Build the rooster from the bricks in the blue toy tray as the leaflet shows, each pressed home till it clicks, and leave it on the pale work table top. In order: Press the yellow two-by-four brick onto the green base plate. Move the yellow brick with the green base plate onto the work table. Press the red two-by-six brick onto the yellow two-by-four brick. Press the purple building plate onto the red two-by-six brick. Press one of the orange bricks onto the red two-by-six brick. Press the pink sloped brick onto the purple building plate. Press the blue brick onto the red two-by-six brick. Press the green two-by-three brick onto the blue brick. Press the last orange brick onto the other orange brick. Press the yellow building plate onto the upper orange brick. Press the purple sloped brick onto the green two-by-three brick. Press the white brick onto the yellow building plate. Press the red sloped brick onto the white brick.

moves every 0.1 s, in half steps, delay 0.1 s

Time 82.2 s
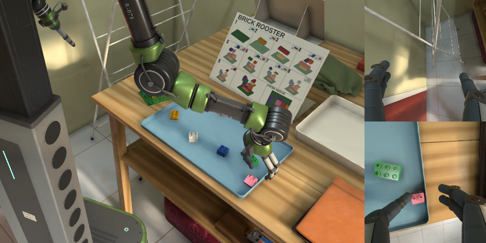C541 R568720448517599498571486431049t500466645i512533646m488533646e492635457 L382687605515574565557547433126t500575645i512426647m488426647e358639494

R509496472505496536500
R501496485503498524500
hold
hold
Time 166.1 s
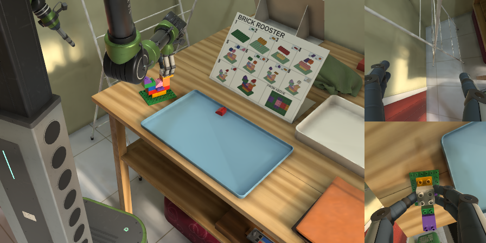C541 R488708567502600498548497412025t500479644i512521646m488522646e465640472 L381687605515574565557547433126t500575645i512426647m488426647e358639494

R499524496506500501500
R499528496
R499526496
Rt500526488i500478492m500480493
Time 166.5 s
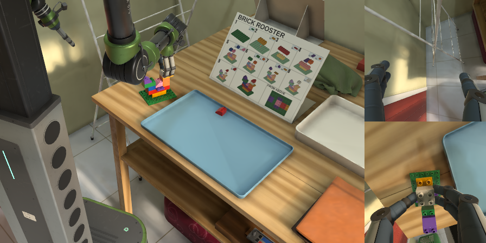C541 R488709567502600501548500412025t500479644i512521645m488522645e465640472 L381687605515574565557547433126t500575645i512426647m488426647e358639494

R499522496500500502500
R499512496
R499502496
R499500496
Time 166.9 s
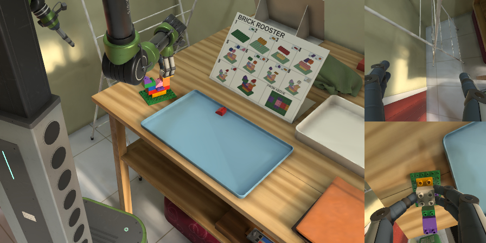C541 R487709567502600501548500412025t500480644i512521645m488522645e464640471 L381687605515574565558547433126t500575645i512426647m488426647e358640494

hold
hold
R499502496
hold
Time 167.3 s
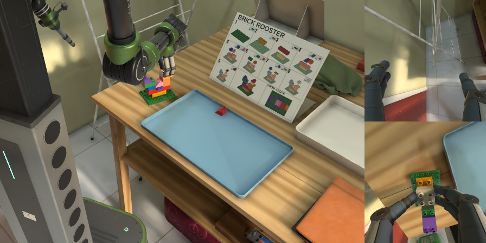C541 R488708567501600501548500412025t500480644i512522645m488522645e464640471 L381687605515574565557547433126t500575645i512426647m488426647e358640494

hold
R499500496t500514495i500488497m500490497
R499498496t500501500i500499500m500499500
Rt500499500i500501500m500501500
R500496498t500498500i500503500m500503500
R500492498t500497500i500504500m500504500
R500484498t500492500i500508500m500508500
R501470496t500491501i500508501m500507501
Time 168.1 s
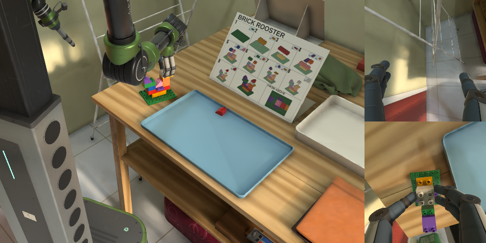C541 R488708567501600501548501412033t500475644i512525646m488526645e464640471 L381687605515574565557547433126t500575645i512426647m488426647e358639494

R507460493
R517462484506504499500t500496501m500503501
R531472473513510495500
R547488460525520493500t500498500i500501500
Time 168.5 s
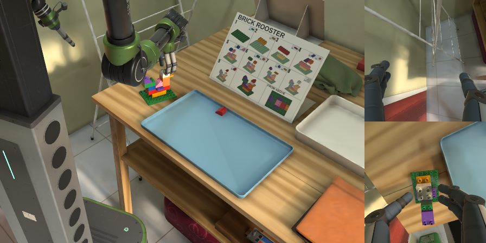C541 R489702566501600503547502412047t500467645i512532647m488532646e463640468 L381687605515574565557547433126t500575645i512426647m488426647e358639494

R559500449533528489500t500499500
R575512438540540488500
R587520427544550487500
R598528419539562490500
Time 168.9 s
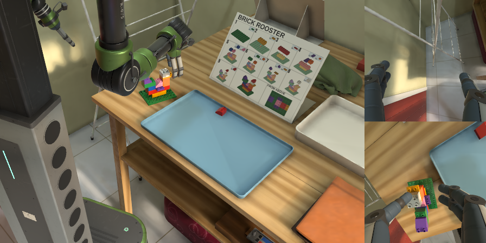C541 R500702558508598521532517407049t500466645i512533647m488532646e455639455 L381687605515574565557547433126t500575645i512426647m488426647e358639494

R604532418531570494500
R608536417519576502500
R608538419504576511500
R607540423490574520500
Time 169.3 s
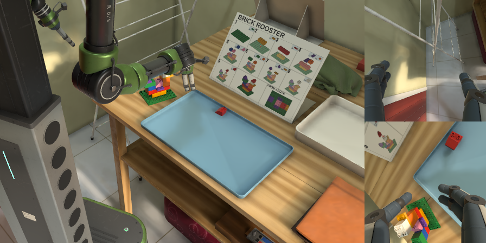C541 R517707545520593531495532406049t500466645i512533647m488532646e448638451 L381687605515574565557547433126t500575645i512426647m488426647e358639494

R602540428479568529500
R592536438474560532500
R577530449470550535500
R559524461471538530500
